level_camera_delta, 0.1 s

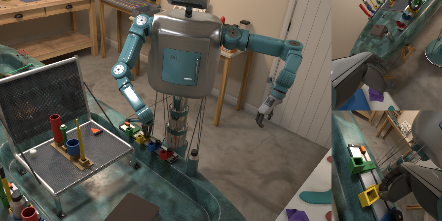R -33 1036 1317, 0 100 -1, 24 1 97, 25, tips 15 24 124, 24 64 125, 6 64 125. L 521 819 1187, 25 95 19, 76 -31 58, 40, tips 15 -19 124, 24 -74 125, 6 -74 126. Base. Camera 1066, 4 55 83, 100 -6 0

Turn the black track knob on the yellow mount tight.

R499501501500554500497t500501500i500496500m500498500 L499499501500500500499t500499500i500500500m500501500 B500500500
